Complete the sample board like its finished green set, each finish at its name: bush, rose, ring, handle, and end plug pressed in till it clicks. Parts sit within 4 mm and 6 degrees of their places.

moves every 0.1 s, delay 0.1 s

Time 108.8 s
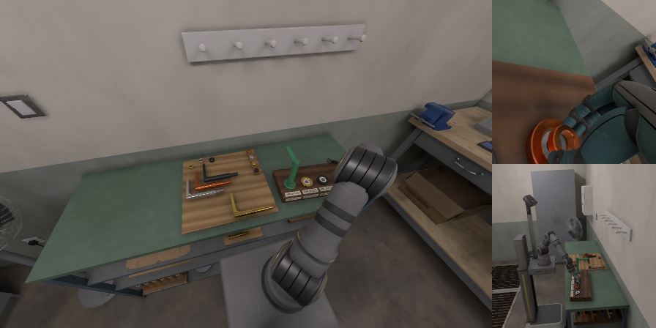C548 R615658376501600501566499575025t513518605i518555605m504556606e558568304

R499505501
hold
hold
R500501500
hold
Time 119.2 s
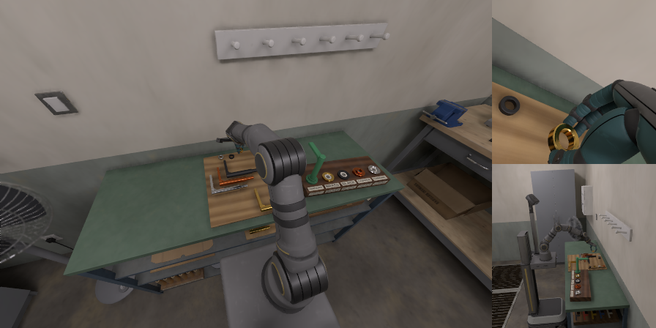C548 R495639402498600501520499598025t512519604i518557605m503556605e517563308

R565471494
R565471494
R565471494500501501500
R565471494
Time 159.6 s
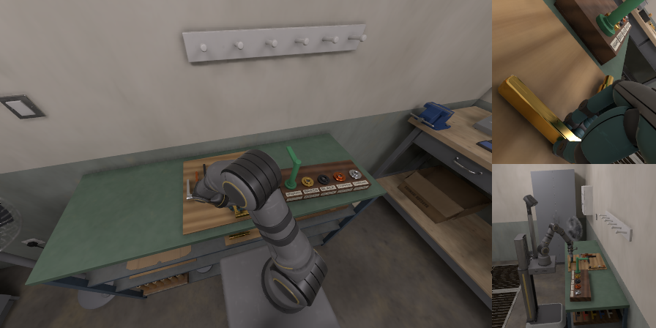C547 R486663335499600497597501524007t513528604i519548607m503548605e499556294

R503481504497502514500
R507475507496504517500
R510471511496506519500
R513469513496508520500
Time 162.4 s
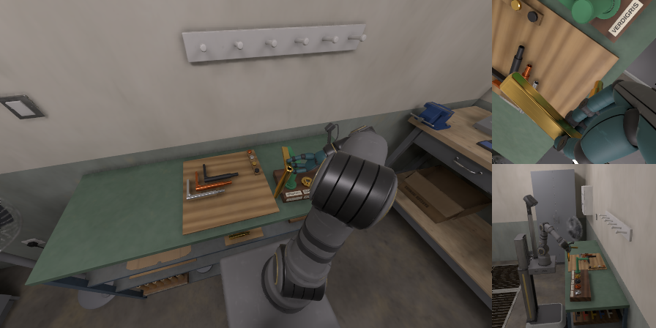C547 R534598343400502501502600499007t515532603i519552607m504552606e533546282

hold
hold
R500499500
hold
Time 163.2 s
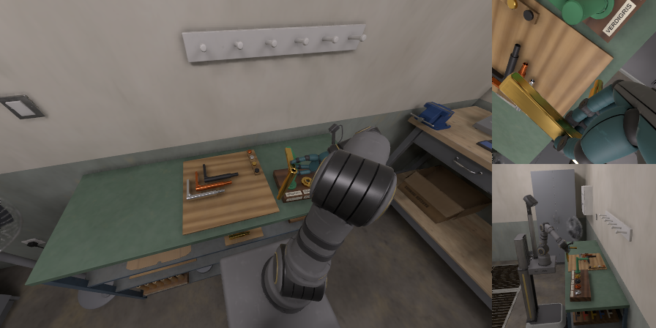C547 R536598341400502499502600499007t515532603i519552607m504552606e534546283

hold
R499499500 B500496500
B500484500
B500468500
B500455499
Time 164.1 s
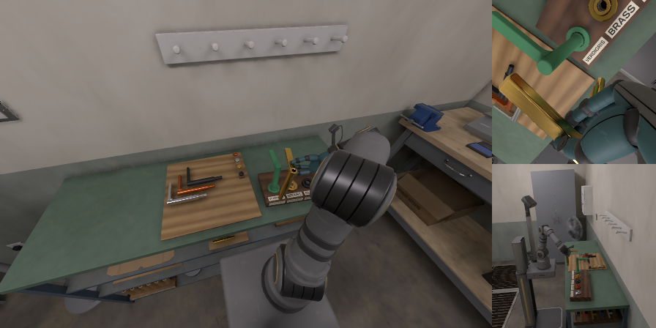C547 R541600343400502499502600499007t515532603i519552607m504552606e538548285

R498499500499500500500 B500480500
hold
R495498499
hold
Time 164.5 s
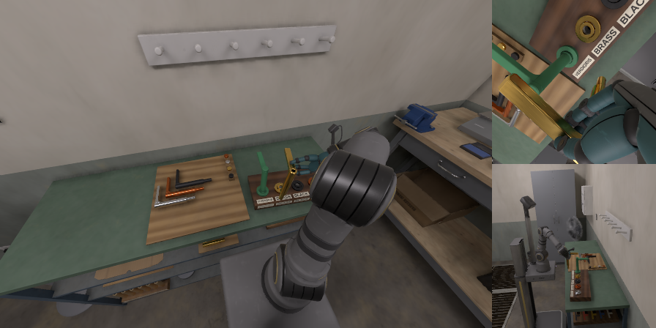C547 R538602343400502499502600498007t515532604i519552607m504552606e535549284

hold
hold
hold
hold
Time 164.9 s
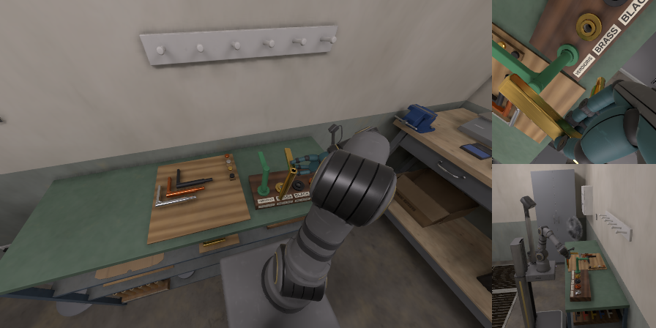C547 R539601343400502499502600498007t515532604i519552607m504552606e536549285

R501499510499498498500
R501500520499496496500
R501500534498494494500
R501501542498493492500
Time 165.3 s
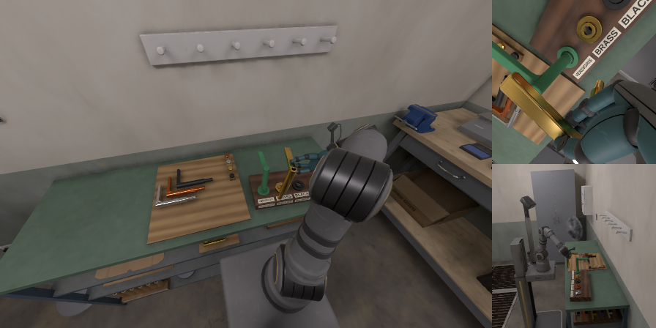C547 R539601346400504497504600498007t515532604i519552607m504552606e537550288

R502501547498492491500
R501503548498491490500
R501508541498492492500
R501514532499494494500
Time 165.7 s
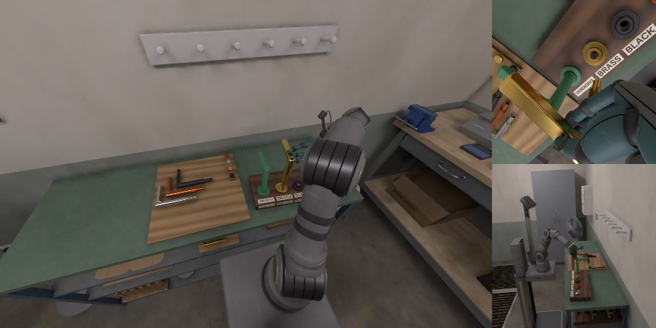C547 R540602359402513488514599496007t515532603i519552607m504552606e537555301

R501518520
R502517510500499498500
R501512504
hold
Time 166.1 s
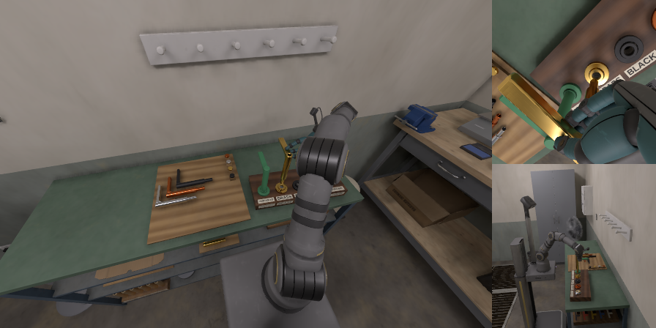C547 R540608368403519482520598496007t515532603i519552607m504553606e538561309

hold
hold
hold
hold
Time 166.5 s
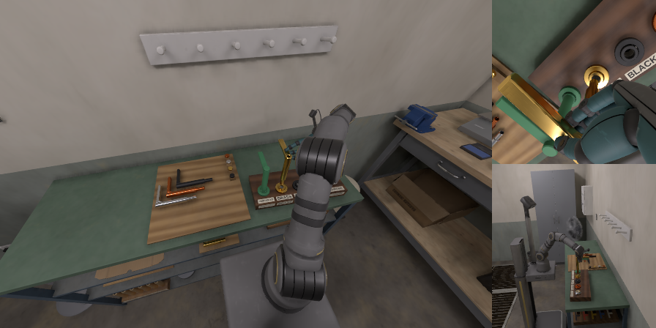C547 R540610368403519483520598497007t515532603i519552607m504553606e538561310

hold
hold
R501498499
hold
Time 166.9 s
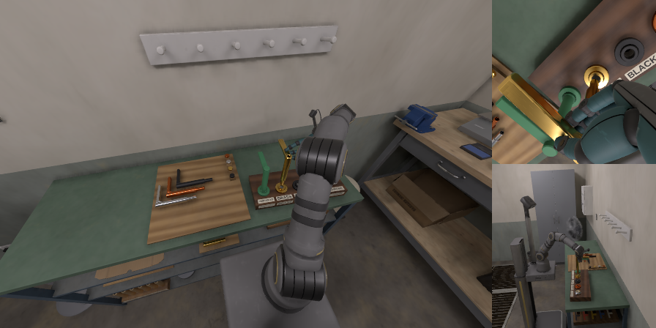C547 R540610368403519483520598497007t515532603i519552607m504553606e538561310

hold
R501504498500498500500
R502508497501497501500
R502510497501497501500
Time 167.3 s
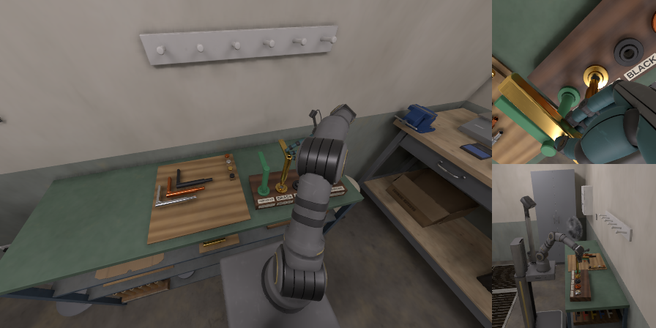C547 R541611368404519482520598497007t515532603i519552607m504553606e538561310

R501508498
R500506499
R500505500
R500504500
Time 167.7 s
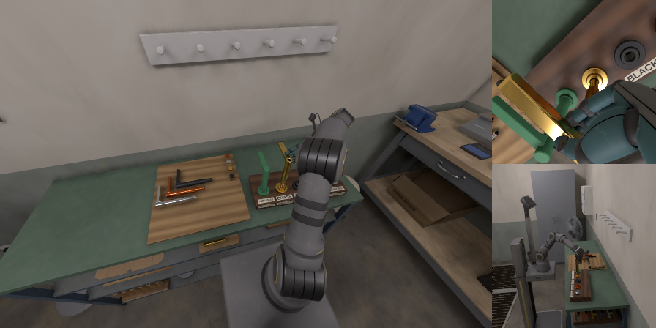C547 R541614367404518480519598498007t515532603i519552607m504553606e539562311

R500504500
hold
hold
hold
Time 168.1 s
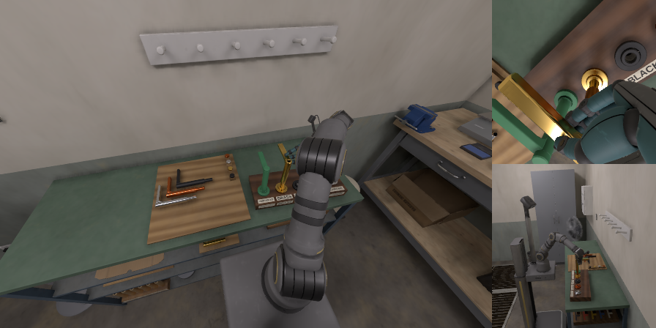C547 R541615367404518480519598498007t515532603i519552607m504553606e539562311

hold
R500501499
R500503499
R500505499
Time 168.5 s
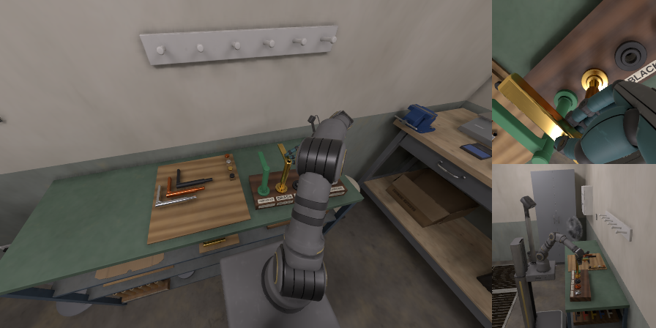C547 R541616367404519480519598498007t515532603i519552607m504553606e539562311

R500507500
R501509500500501499500
R501511499
R500512499
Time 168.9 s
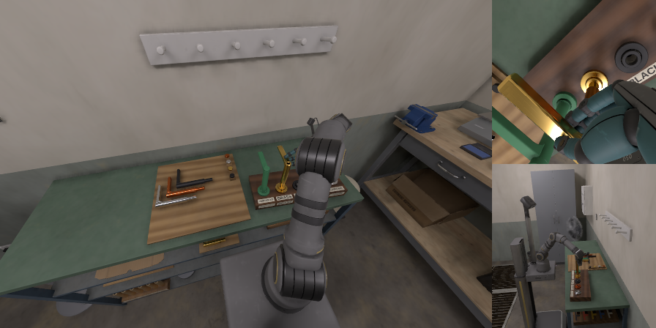C547 R541619367404519480520598498007t515532603i519552607m504553606e539563311

R500512499500500500500
R500510500
R500507500
R500504500
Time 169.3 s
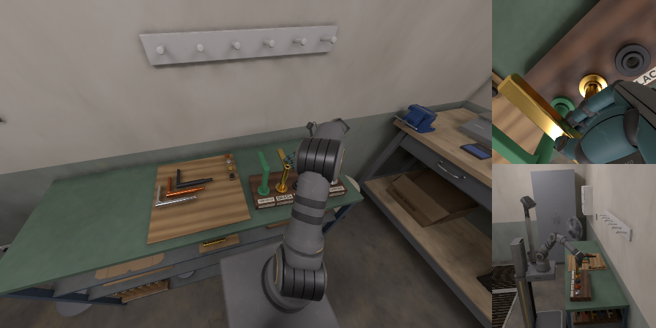C547 R541623367404519481520598499007t515532603i519552607m504553606e539563312

hold
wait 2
R500500500t502512495i499490497m500491496
Rt501504499i500497499m500497499
Rt500499500i500501500m500501500
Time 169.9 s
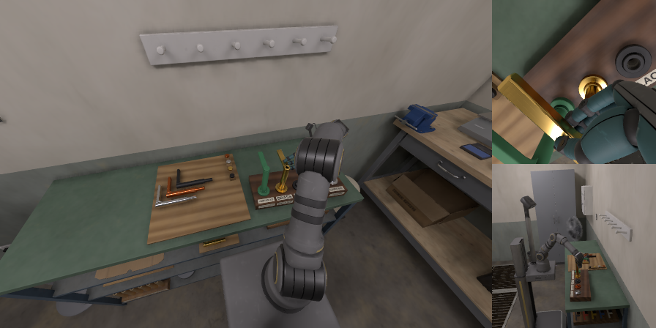C547 R541624367404519481520598499008t515532604i520552607m504553606e539564313

Rt500499500i500501500m500501500
Rt500498500i499502500m500502500
Rt500498500i499502500m500502500
Rt500494500i499506499m500505499
Rt499490500i499509498m500509498
Ri499506498m500509498
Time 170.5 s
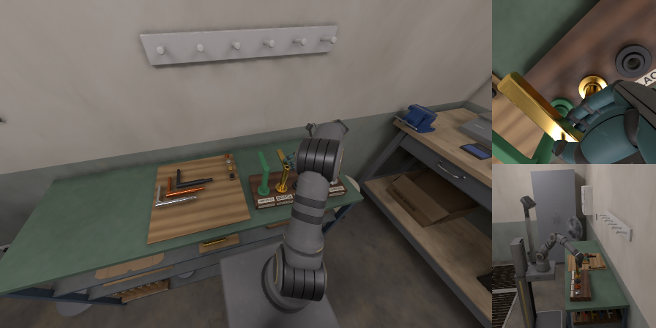C547 R541624367404519481520598499017t514527604i519557607m504558606e539564313

Rt499494501i499503499m499507499
Rt499497501i500499500m499504500
Ri500499500
Rm500501500
R501499500m500500501
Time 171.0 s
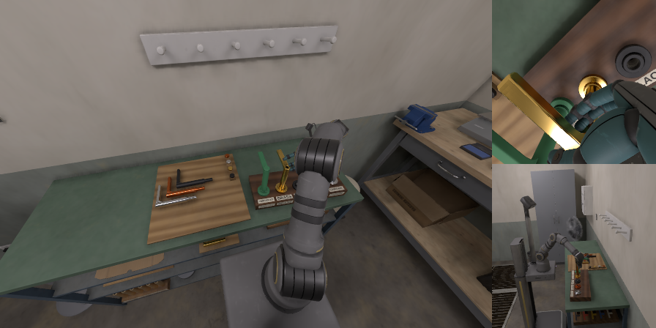C547 R541624367404519481520598499031t513519605i518560606m503565605e539564313

R503499500m500499501
R508499501
R514500502m500498500
R522499504m500498500
R526496506m500497500
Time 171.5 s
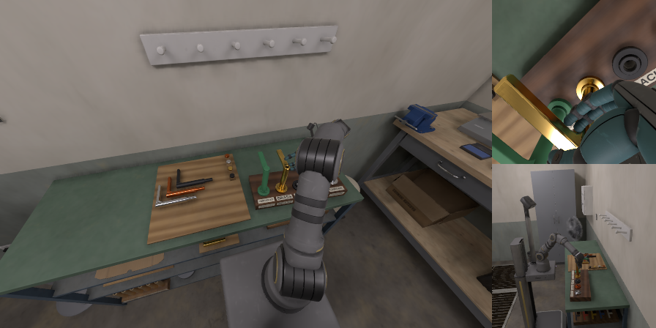C547 R543624367404519480520598499031t513519605i518560606m503564605e540565314

R517487505502500497500m500497500
R503475504504500493500
R485462502506500488500
R472453501507500485500m500499500
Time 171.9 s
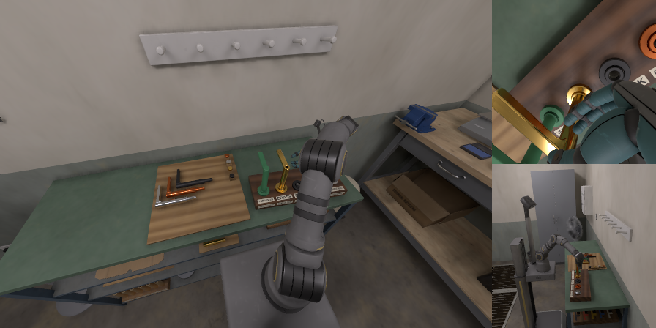C547 R549621369404522481523597500029t513519605i518560606m503561605e542566314

R460453500508500482500
R450460501509500481500
R442474503509500481500
R437486505509499482500
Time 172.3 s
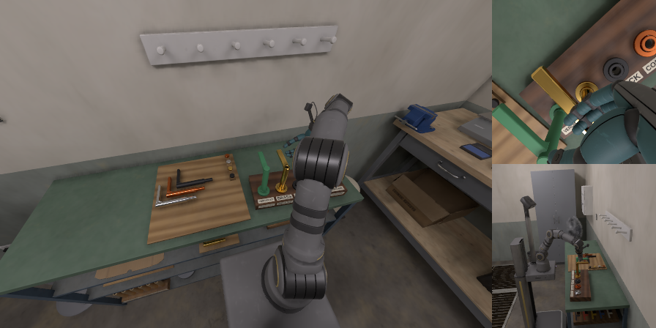C547 R538607369411542484541591508029t513519605i518560606m503560605e534556303

R434496506509499483500
R434500506508500483500
R435502506508500484500
R440503505508500485500
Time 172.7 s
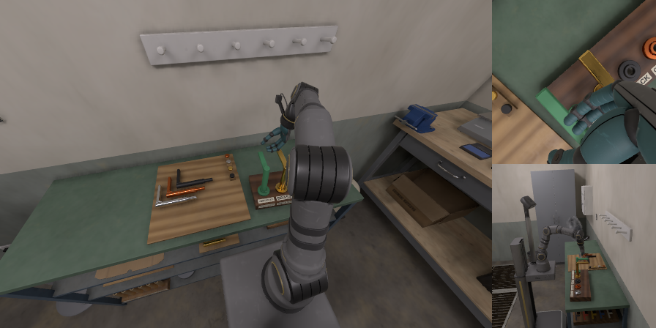C547 R517604371421561488559579517029t513519605i518560606m503560605e527551292

R451503504507500488500
R463502503505500491500
R479501502
R490500501501500497500
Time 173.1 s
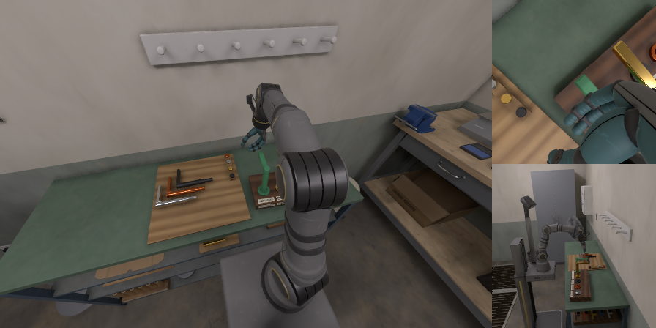C548 R499607366432573493570568523029t513519605i518560606m503560605e523552282

hold
hold
hold
R501500501
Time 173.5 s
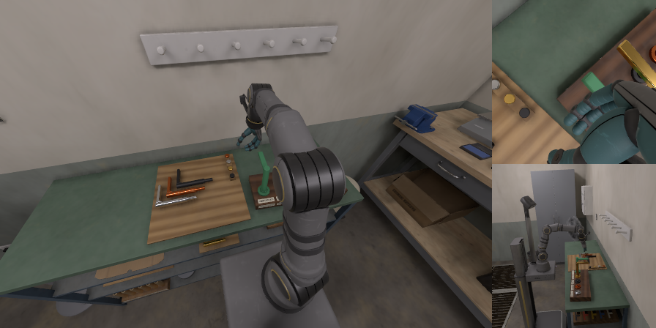C547 R497606373434575494572566523029t513519605i518560606m503560605e523551289

hold
B500504500
B500516500
B500531500
B500544499
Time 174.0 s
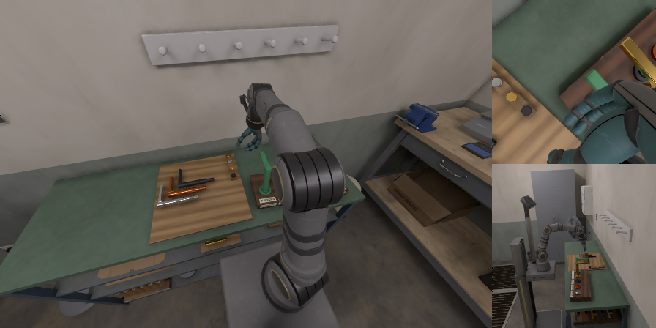C548 R495608365433574494571566523029t513519605i518560606m503560605e520552282

B500551499
B500552500
B500545500
B500532499
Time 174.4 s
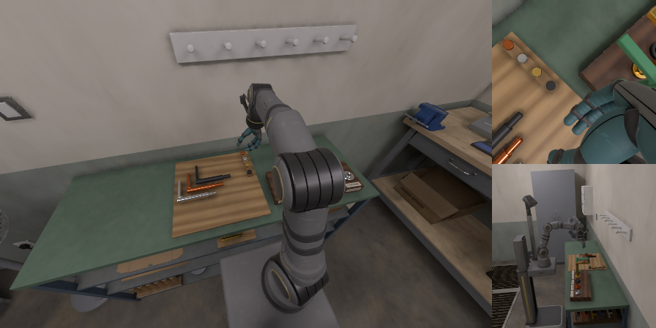C547 R497606370434575494572566523029t513519605i518560606m503560605e525551287

B500515499
hold
hold
hold
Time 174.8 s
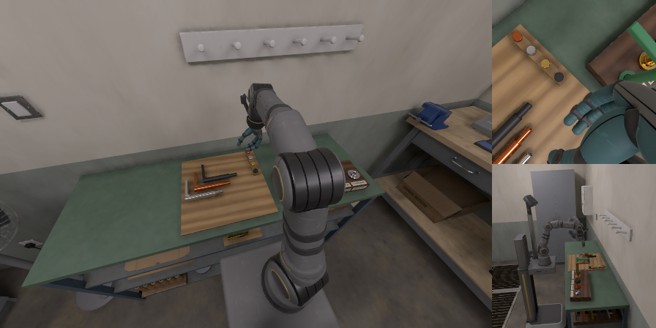C547 R498610373434575494572566523029t513519605i518560606m503560605e522554290

hold
hold
hold
R490501501501500498500
R478503502503501495500
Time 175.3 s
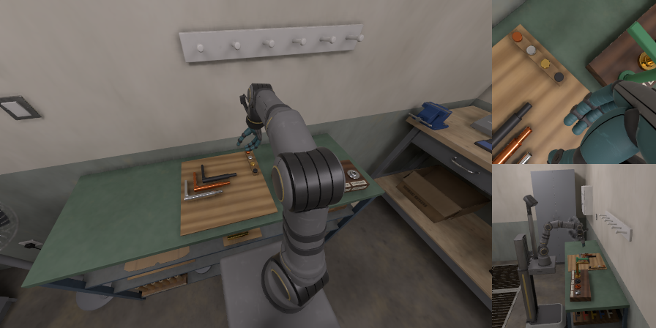C547 R497610373434575494572566523029t513519605i518560606m503560605e522555290

R461505503505502491500
R450508505506502488500
R442511506507502486500
R439516506508503485500
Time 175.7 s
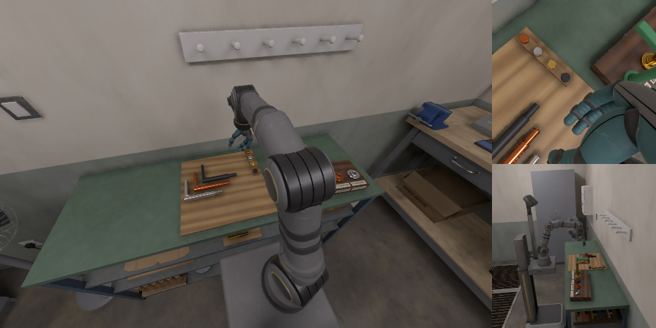C547 R487611374440580499578558524029t513519605i518560606m503560605e518555291

R440523506509503484500
R443530507509503483500
R449538508509503483500
R455544508509503484500
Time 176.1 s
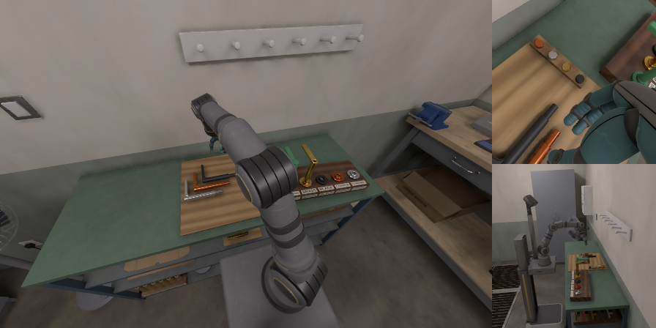C547 R468619377456590508588541526029t513519605i518560606m503560605e506561296

R462550508509503484500
R467554508509503485500
R471557508509503485500
R473557508509502486500
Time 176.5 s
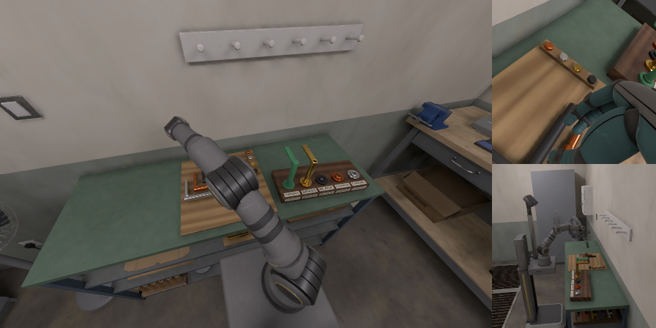C547 R455634380475595518594520526029t513519605i518560606m503560605e491574301

R478555507508502487500
R482551506506501490500
R489542504504501493500
R494532502
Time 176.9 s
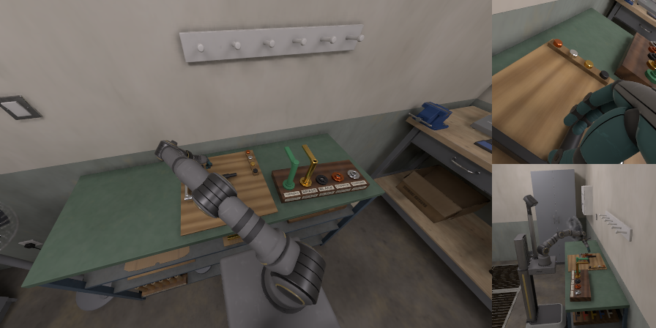C547 R447653383490596526597503524029t513519605i518560606m503560605e480593305

R498519501
hold
R501502500500500501500
hold
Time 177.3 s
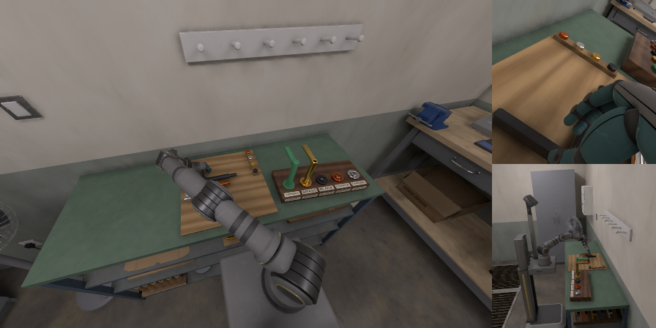C548 R445661383494596528597499524029t513519605i518560606m503560605e478600307

hold
hold
R501508501t500506500i500494500m500495500
R501516501500501500500
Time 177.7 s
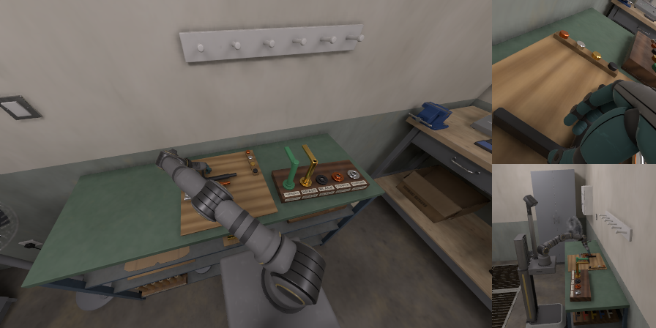C547 R445661383493596528597500524029t513519605i518560606m503560605e478600307

R501521501t500506500i500494500m500495500
R500520501t500505500i500494500m500495500
R500516500t500505500i500494500m500495500
R501512500t500505500i500494500m500495500
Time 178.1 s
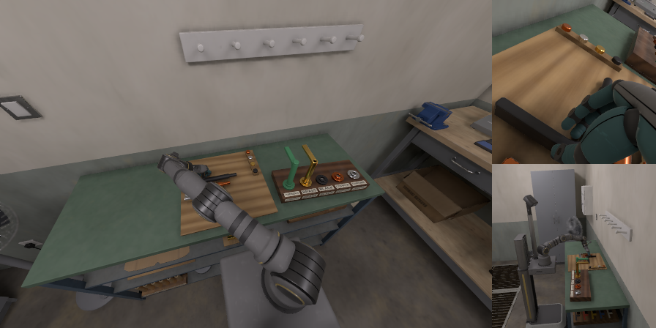C548 R445667383493596528597500523016t513525605i518553606m503554605e477604308

Rt500506500i500493500m500494500
Rt500502499i500497499m500499499
Rt501511496i499492497m500497498
Rt502519492i499488494m500495497
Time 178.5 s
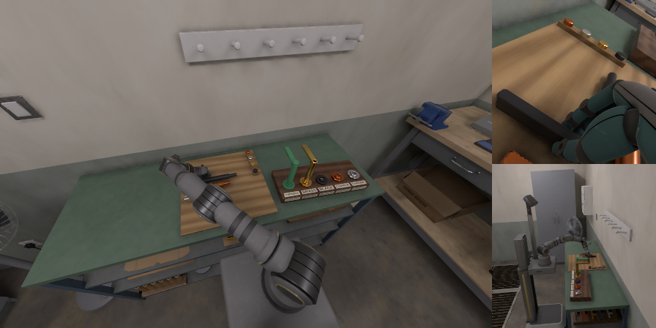C547 R445670383493596529597500523009t513528606i518549607m503550606e477605308

Rt502524490i499484493m500493497
hold
Ri498484493m500493497
hold
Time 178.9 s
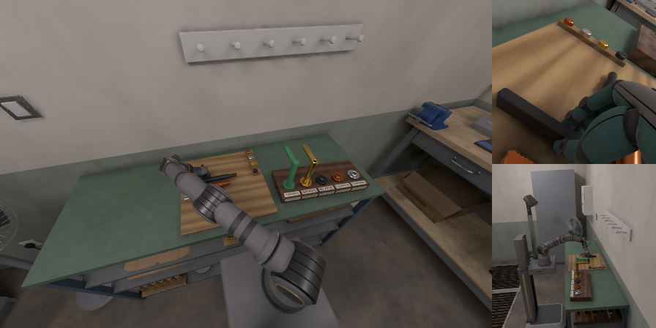C548 R445670383493596528597500523007t513530604i519549606m503550605e477605308

hold
Rt503523490i498488495
hold
hold
Rt502522490
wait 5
R502497501499500503500
R502493502498500506500
R504487502497501511500
R505480504497502514500
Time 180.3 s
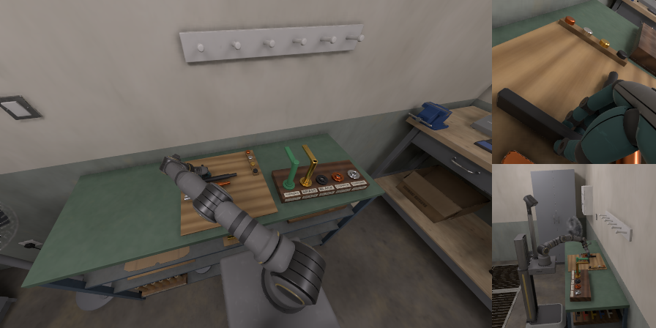C548 R446670383491596527597502523007t513530604i519549606m503550605e478604308

R508475506497504517500
R510471509497506519500
R513468513497508521500
R515468515496509521500
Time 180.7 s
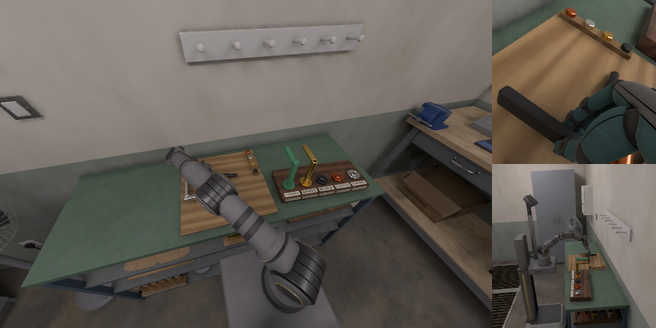C548 R447663385475594525596520519007t513530604i519549606m503550605e482592308

R517469516497509521500
R519471516497510521500
R521473515498511521500
R523474514499511521500
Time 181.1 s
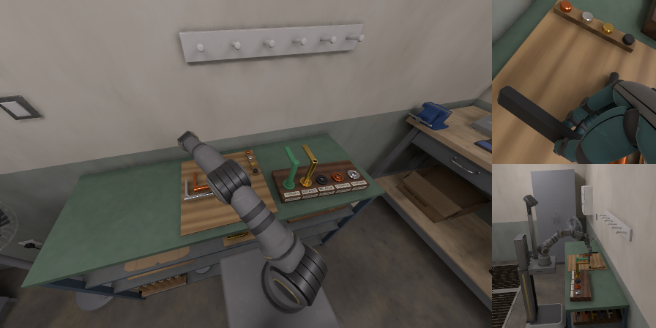C548 R451654390456586525590543508007t513530604i519550606m503550605e491583310

R525476513500511521500
R527477511500511521500
R528478510501511521500
R529477508501510521500
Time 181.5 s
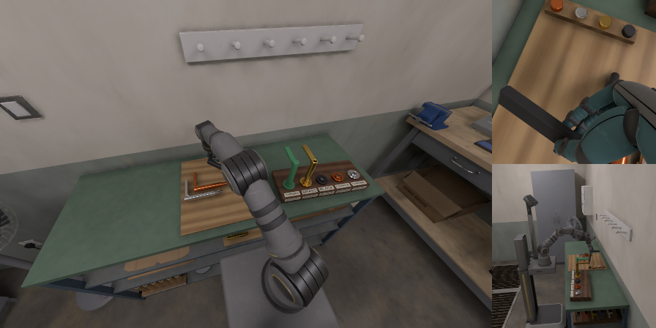C548 R458646395440574532577564497007t513530604i519550606m503550605e500575311

R530474504502507522500
R531468500502503523500
R532460497503501523500
R533452496503499523500
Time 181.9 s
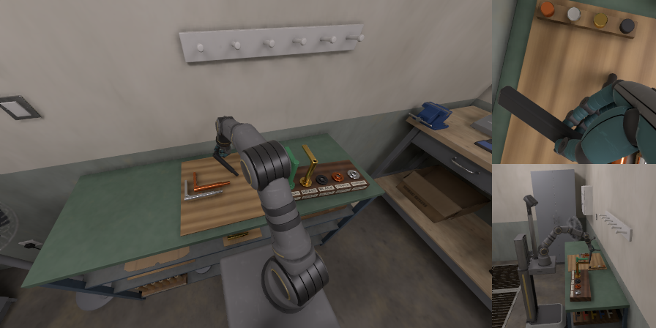C548 R467637397427556539558581492007t513531604i519550606m503551605e511566308

R532445496503498523500
R531441496502497522500
R531438496502497521500
R529436496502496520500
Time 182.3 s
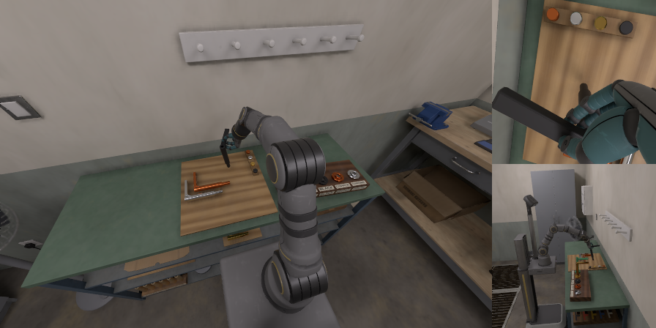C548 R477620395415534540535593496007t512535602i519553607m503555607e523559301

R526435497502495519500
R524436498501495517500
R522439498501496516500
R519443498501496514500
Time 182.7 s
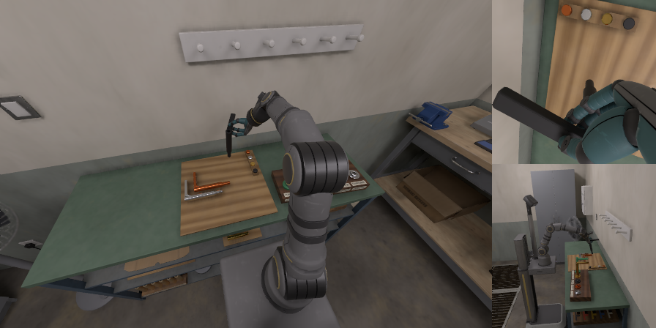C548 R485599394408514536515599499007t512535602i519553607m503555607e528557297

R516448496501497510500
R514452495502498506500
R512451493503499502500
R512448492503500500500
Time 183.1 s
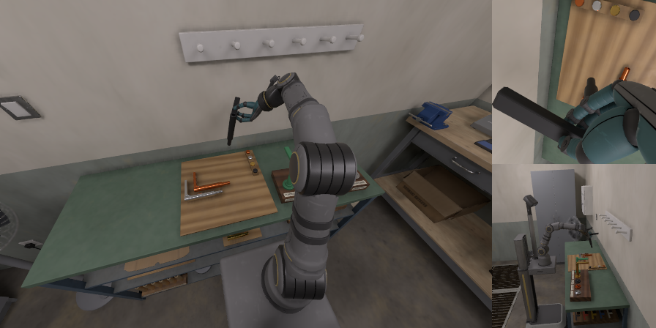C548 R491581393406502533502600500007t512535602i519553606m503555607e531557296

R515449491504501498500
R519455493504501498500
R526464495504501498500
R533473498504501498500
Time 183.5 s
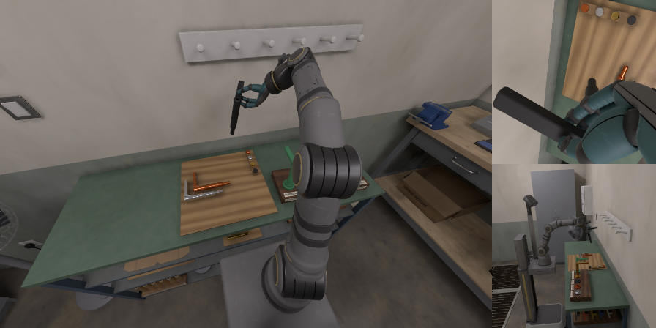C548 R495565390406502534504600505007t512535602i519553606m503555607e531556294

R542484502504501498500
R549493505504501497500
R554500507504501497500
R555502507504500497500
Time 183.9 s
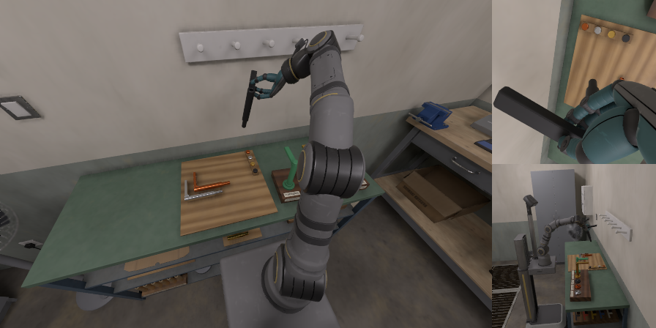C548 R508559391407504535507599509007t512534602i519553606m503555607e534557296

R551503507503500498500
R544503506503500498500
R534502505
R524501503502501499500
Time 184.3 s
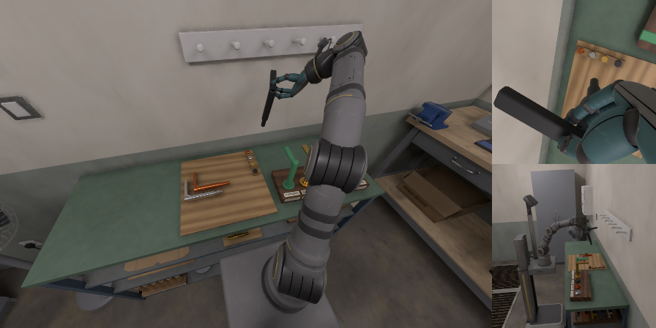C548 R525560393407505536511599512007t512534602i519553606m503555607e539560301

R515500501
R507499500
hold
hold
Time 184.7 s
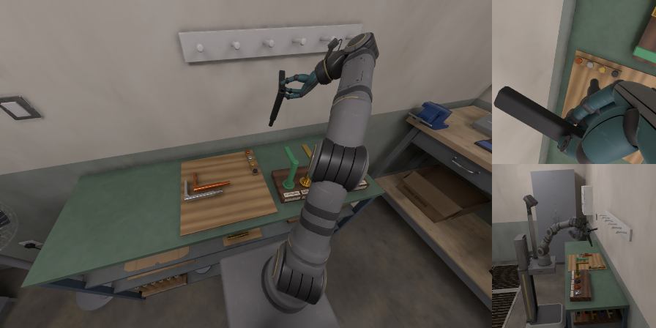C548 R531561393407506537512598514007t512534602i519553606m503555607e542562303

hold
B500496500
B500484500
B500468500
